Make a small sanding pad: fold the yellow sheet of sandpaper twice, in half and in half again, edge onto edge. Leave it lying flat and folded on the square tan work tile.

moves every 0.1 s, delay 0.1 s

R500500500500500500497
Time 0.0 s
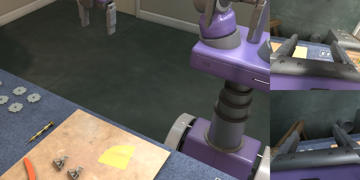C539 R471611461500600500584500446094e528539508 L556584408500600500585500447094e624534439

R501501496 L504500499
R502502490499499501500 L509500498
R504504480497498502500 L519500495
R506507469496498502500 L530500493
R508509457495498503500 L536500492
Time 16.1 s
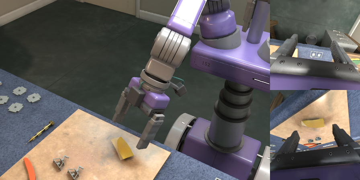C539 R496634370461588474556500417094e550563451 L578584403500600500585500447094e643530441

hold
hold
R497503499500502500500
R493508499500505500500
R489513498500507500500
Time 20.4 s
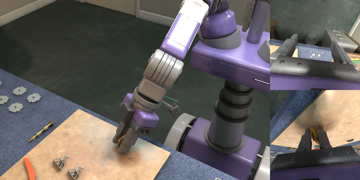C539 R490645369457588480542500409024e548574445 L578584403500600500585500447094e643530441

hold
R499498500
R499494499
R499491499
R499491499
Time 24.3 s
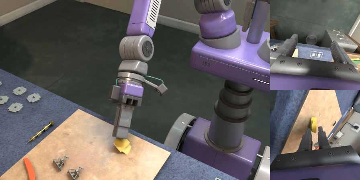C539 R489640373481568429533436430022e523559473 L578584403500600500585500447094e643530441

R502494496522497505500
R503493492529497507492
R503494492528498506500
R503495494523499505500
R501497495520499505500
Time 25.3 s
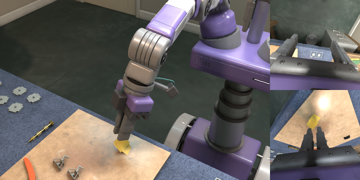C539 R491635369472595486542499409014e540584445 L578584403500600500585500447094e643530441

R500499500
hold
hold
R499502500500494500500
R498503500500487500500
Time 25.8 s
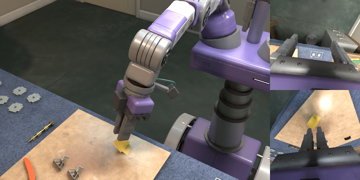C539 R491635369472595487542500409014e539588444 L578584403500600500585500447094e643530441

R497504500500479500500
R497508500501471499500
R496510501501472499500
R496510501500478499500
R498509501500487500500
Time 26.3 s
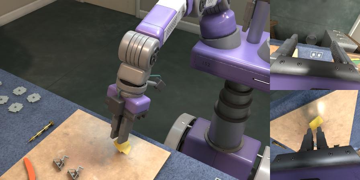C539 R489638369480596478574500433014e536580448 L578585403500600500585500447094e643530441

R499510501
R500510500
R501510500
R501509499
R502507499
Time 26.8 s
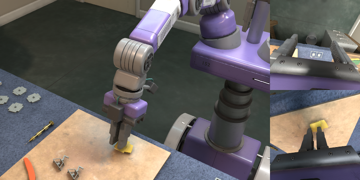C539 R489644370483596476582500442014e534580449 L578584403500600500585500447094e643530441

R502506499
R501506499
R501506499
hold
hold
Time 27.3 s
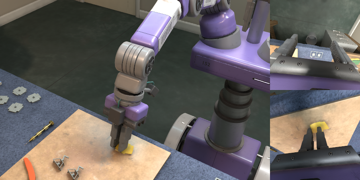C539 R489645369482595476581500442014e534581449 L578584403500600500585500447094e643530441

R501502500
R501499500
R502495499
R504491498501500500504
R508491495501500502500
R511494492502500503500
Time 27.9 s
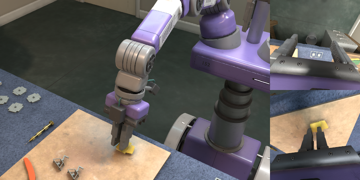C539 R490643369483596477581500442014e535580449 L578584403500600500585500447094e643530441

R511497492502500503500
R507498495502500503500
R504499498
hold
hold
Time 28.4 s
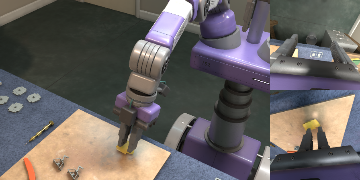C539 R495641366478595480581506442018e539582446 L578584403500600500584500447094e643530441

hold
R500501499500500500503
R500502499500500501500
R500504499
R501504499499500501500
R501506499
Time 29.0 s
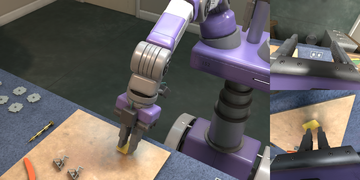C539 R495642366477595480581507442021e540583445 L578584403500600500585500447094e643530441

R501507499500500501500
R500509500
R500509500
R500507500
R500507500
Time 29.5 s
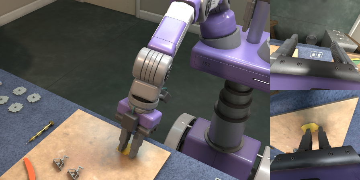C539 R495646365476595479581508442021e540582445 L578584403500600500585500447094e643530441

hold
hold
R500507499500500500496
R501507499500500500492
hold
R501507499501500499490
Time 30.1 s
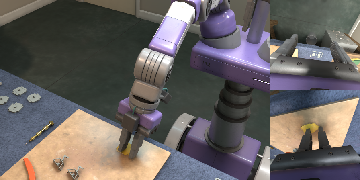C539 R495646365475594479581508442021e540582445 L578584403500600500585500447094e643530441

R502507498
R502507499500500499497
R502507499
R502507499
R502507499
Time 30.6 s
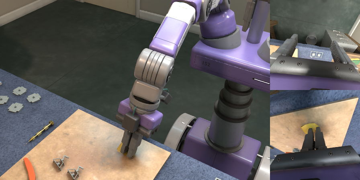C539 R495646365475594479581508442009e540582445 L578584403500600500585500447094e643530441

hold
hold
R502504500
R501501500
R500497500
R499492500500500499513
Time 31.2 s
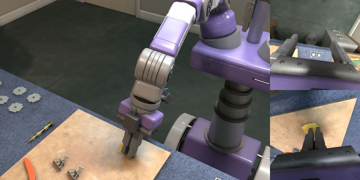C539 R495645365475595479581508442008e541582445 L578584403500600500585500447094e643530441

R498491501
R497493502499500499529
R496495503499500498500
R495497503498500498523
R496499503499500498500
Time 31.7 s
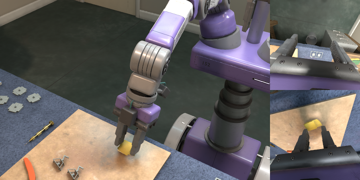C539 R494642366478595478581506442043e539581446 L578584403500600500585500447094e643530441

R497499502499500498500
R498499501
hold
hold
hold
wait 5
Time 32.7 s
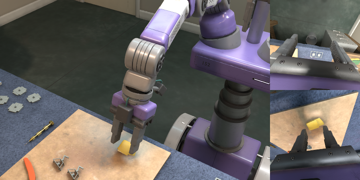C539 R493641366480595477581503442045e538580447 L578584403500600500585500447094e643530441

R500503500500500501500
R500505500501500501500
R500507500501500501500
R499509500501500501500
R500510501
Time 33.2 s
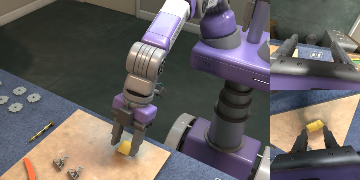C539 R493644366478595477581505442045e538581447 L578584403500600500585500447094e643530441

R500509500
R500507500
R500507500
R500508500
hold
hold
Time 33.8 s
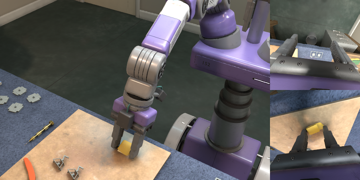C539 R493646367478595477581505442045e538581447 L578584403500600500585500447094e643530441

R500507500501500500496
R501507499501500500492
R502507499
R502507499501500501492
hold
R502507498
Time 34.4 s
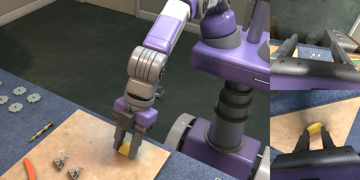C539 R493646366478595477582505442034e538581447 L578584403500600500585500447094e643530441

R503508498
hold
hold
hold
R501505500501500499504
R501502500
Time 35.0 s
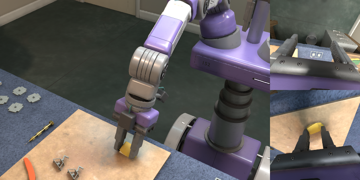C539 R494646366477595477581505442034e539581446 L578584403500600500585500447094e643530441

R500500500501500500500
R500499500501500500514
R501497500500500500500
R502495499499500499500
R502495499
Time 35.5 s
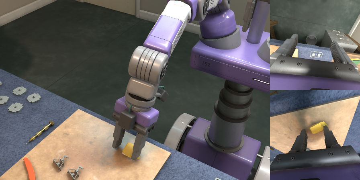C539 R494645366478595478581505442047e539582446 L578584403500600500585500447094e643530441

R502498499499500499500
R501500499499500499500
hold
hold
hold
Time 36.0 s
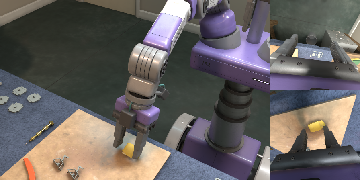C539 R495644365480595476582503442047e538581447 L578584403500600500585500447094e643530441

hold
R501500499
R503500498
R504501498
R504503498
R503506498
R501507499
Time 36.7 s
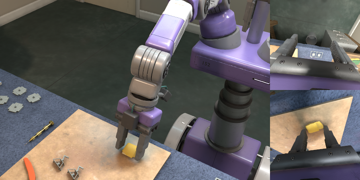C539 R496645364480595476582503442047e539581446 L578584403500600500585500447094e643530441

R500506500
R500504500500500500496
hold
R501504500501500500492
R501504500
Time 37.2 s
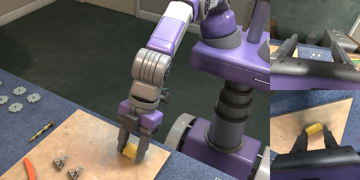C539 R497646364480595476582503442042e539582446 L578584403500600500585500447094e643530441

R501504500501500500493
R502504499
R502505499500500499493
R503505498
R502505499501500500500
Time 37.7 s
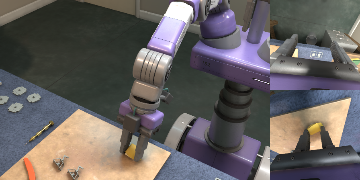C539 R497646364480595476582502442032e540582446 L578584403500600500585500447094e643530441

R503505499
hold
R502505499
hold
hold
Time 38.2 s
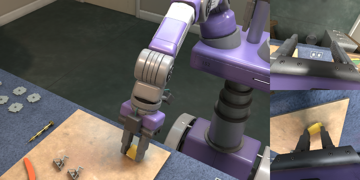C539 R498646363479595476581503442032e540583445 L578584403500600500585500447094e643530441

R501505500501500503500
R501504500502500506500
R501504500504500508500 L500500499
R501504500504500509500
R501504500504500509500
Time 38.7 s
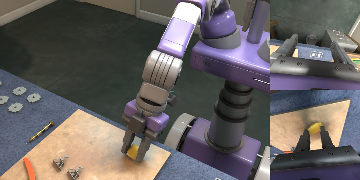C539 R498645363471593479581512442031e543582444 L578584403500600500584500447094e643530441

R501504500504499508495
R501504500504499507500
R501505500503500506500
R501505500502500505500
R501505499503500504500
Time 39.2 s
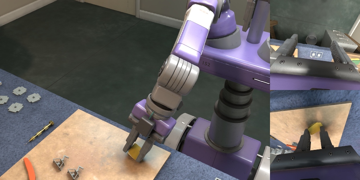C539 R498644363459589483579526444029e548582442 L578584403500600500585500447094e643530441

R501505499503500503500
R501506499503500503500
hold
hold
hold
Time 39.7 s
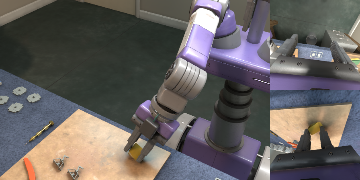C539 R498644363454588486577532445028e551584441 L578584403500600500585500447094e643530441

R500506500500500499503
R500506500500500499508
R499506501500500498500
R499506501499500498500
R499507501499500498500
R499507501499500498500
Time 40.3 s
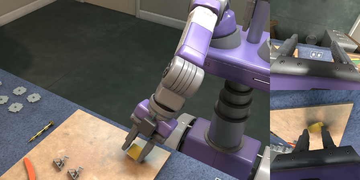C539 R498644363456588485578530445036e550582441 L578584403500600500585500447094e643530441

R499507501500500498500
R499507501500500498500
hold
R499506501
hold
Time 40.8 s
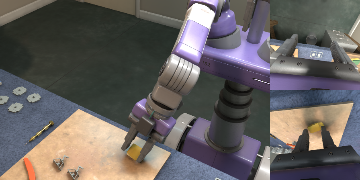C539 R498644363458589482579526444036e549581442 L578584403500600500585500447094e643530441

hold
R499507501500501497500
R499508501498501495496
R499507501498500495500
hold
R500506500
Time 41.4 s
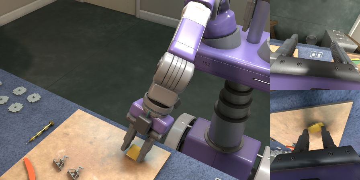C539 R498645363463591480580520443036e547580443 L578584403500600500585500447094e643530441

R501506500
R501505500502500502500
R501505499503500504495
R502505499504500505500
R501505500504500505500
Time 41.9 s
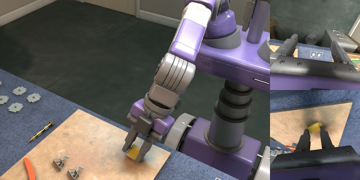C539 R498645363461590481579523444030e548581443 L578584403500600500585500447094e643530441

R502505499504500505500
R502505499503500504494
R502506499503500503500
hold
R502506499502500501500
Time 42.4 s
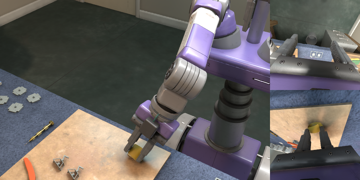C539 R499644363453587486577532445027e551584441 L578584403500600500585500447094e643530441

hold
hold
hold
R500506500500500499506
R498506501499500498515
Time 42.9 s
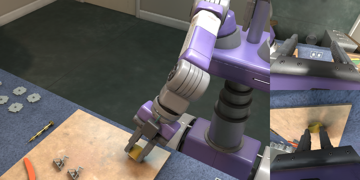C539 R499644362452587487577534446027e551585440 L578584403500600500585500447094e643530441

R497505503499500497500
R496505504499501497500
R497505502
hold
hold
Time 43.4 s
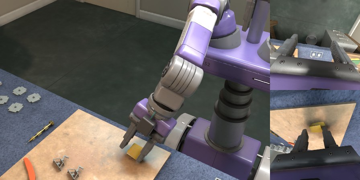C539 R497644364455588486577531445041e550582441 L578584403500600500585500447094e643530441

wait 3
R500502500
R500499500
R500495500
R500493499499500499507
R501495497496500495500
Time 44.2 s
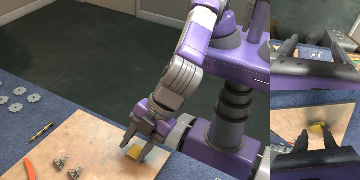C539 R497643364455588486577531445042e550582441 L578584403500600500585500447094e643530441

R501501496494500491513
R501504495492500488500
R502503494492500488500
R502501496495499493500
hold
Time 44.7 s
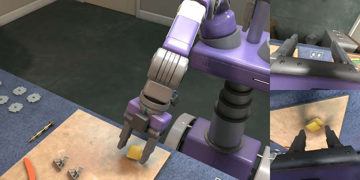C539 R498643361470592476581512442055e544580444 L578584403500600500585500447094e643530441

R500500500499500500500
hold
hold
R502501500500492499500
R503502500500484499500
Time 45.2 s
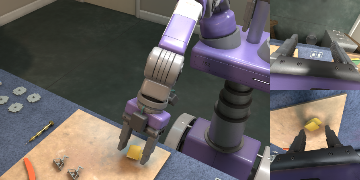C539 R498643361471592474581509442055e543579445 L578584403500600500584500447094e643530441

R503503501499480499500
R503505501500480499500
R502506501500487499500
R501506500500495500485
R500503500
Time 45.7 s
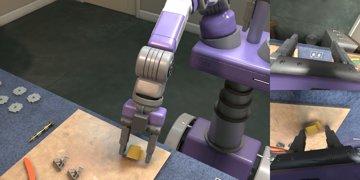C539 R500645361482593466595507470055e538576449 L578584403500600500585500447094e643530441

R500502500500500501478
R499501500501500503500
R499501500502500504500
R500501500501501503500
hold
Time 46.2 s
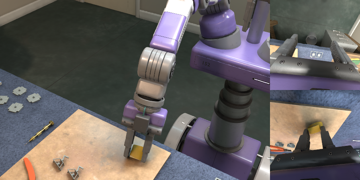C539 R500645361480592467595511471033e539575448 L578584403500600500585500447094e643530441

hold
R498501500501500501509
R496501501501500502500
R497499501501500503500
R498497500501500503500
